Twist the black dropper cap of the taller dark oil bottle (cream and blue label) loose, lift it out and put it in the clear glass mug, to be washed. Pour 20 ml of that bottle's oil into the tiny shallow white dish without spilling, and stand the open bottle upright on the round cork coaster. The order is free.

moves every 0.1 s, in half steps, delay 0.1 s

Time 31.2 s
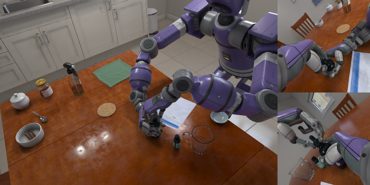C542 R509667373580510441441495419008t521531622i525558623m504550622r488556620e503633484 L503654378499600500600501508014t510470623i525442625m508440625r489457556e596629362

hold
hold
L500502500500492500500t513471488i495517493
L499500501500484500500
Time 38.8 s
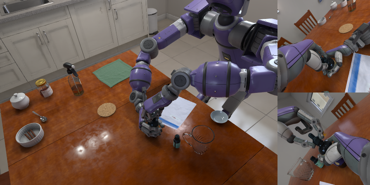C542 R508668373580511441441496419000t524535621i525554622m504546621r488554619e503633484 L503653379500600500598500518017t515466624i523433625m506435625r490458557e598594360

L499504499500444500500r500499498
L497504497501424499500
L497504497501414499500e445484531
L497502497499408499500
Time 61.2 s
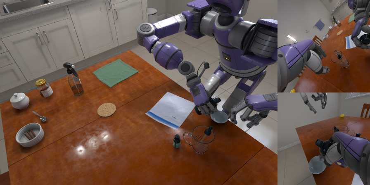C542 R570664393562575477474491404000t518535620i522554623m503546622r488554620e499612483 L574630348465593489592533478036t515479625i524428625m506428625r490459566e678612374

hold
R500504500499500504500
R499510501500500508500
R499514501502498515500
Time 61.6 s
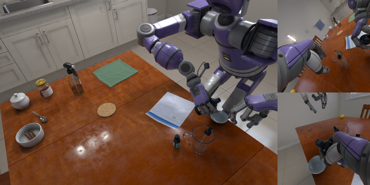C542 R570665393560577476475490404000t518535620i522554623m503546622r488554620e499612483 L574630348465593489592533478036t515479625i524428625m506428625r490459566e678612374

R499516501502498521500
R497516500501500525500
R496512502501500528500
R494508500503500530500e509482478
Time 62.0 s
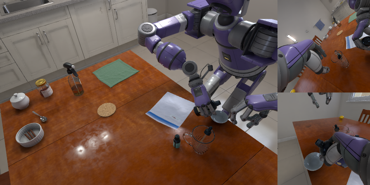C542 R568669393545586478477487403000t518535620i522554623m503546622r488554620e501609479 L574630348465593489592533478036t515479625i524428625m506428625r490459566e678612374

R494504500503500527500e509490481
R493500502503500524500
R494498500502500521500
R494502500502500521500
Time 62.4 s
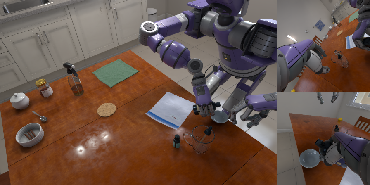C542 R566670393529593479480485403000t518535620i522554623m503546622r488554620e503606475 L574630349465593489592533478036t515479625i524428625m506428625r490459566e678612374

R496502502502500521500
R496504502502500518500
R497502500502500515500
R499502499502500513500
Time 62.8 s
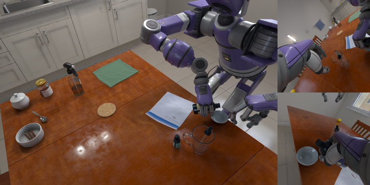C542 R565671394516597481482484403000t518535620i522554623m503546622r488554620e506602471 L574630349465593489592533478036t515479625i524428625m506428625r490459566e678612374

R500504500502500510500
R497506500500500508500
R497506500500500508500
R499506501502500507500
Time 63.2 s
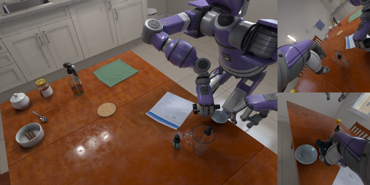C542 R564672394509598482483483403000t518535620i522554623m503546622r488554620e507602468 L574630349465593489592533478036t515479625i524428625m506428625r490459566e678612374

hold
R500500500500500503500
hold
hold
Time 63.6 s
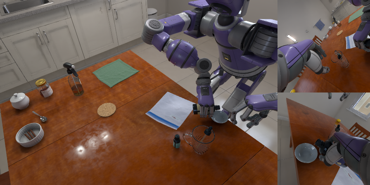C542 R564673394507598482484483403000t518535620i522554623m503546622r488554620e508601468 L574630348465593489592533478036t515479625i524428625m506428625r490459566e678612374

hold
hold
hold
hold
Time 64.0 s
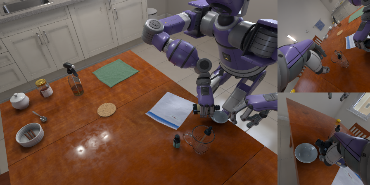C542 R564673394507598482484483403000t518535620i522554623m503546622r488554620e508601468 L574630348465593489592533478036t515479625i524428625m506428625r490459566e678612374

hold
hold
R500500500
R500500500500500503500
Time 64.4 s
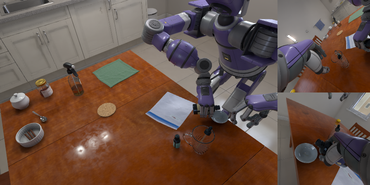C542 R564673394507598482484483403000t518535620i522554623m503546622r488554620e508602468 L574630348465593489592533478036t515479625i524428625m506428625r490459566e678612374

R500500500
R500500500500500506500
hold
R500500500500500503500
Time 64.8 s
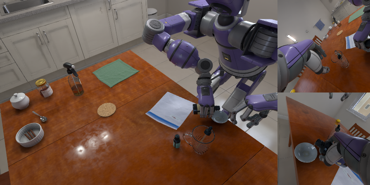C542 R564673394504598482484483403000t518535620i522554623m503546622r488554620e508601467 L574630348465593489592533478036t515479625i524428625m506428625r490459566e678612374

hold
hold
hold
hold
